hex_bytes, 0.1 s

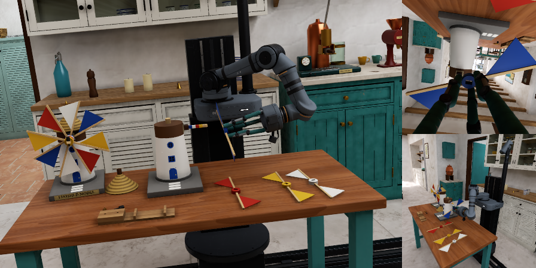R 66 395 1608, -98 17 -8, 19 76 -62, 30. Base. Camera 583, -2 24 97, 100 9 0

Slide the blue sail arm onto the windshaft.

82779585A8607D17D7CED800800800
